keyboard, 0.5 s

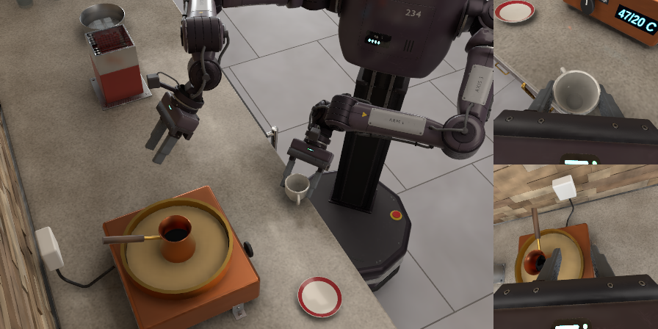R -191 888 788, -53 75 -40, -40 19 90, 46. L 142 1134 879, -38 62 -69, -87 0 49, 63. Camera 2075, 1 76 65, 100 -1 0

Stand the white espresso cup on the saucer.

L> r31 x3
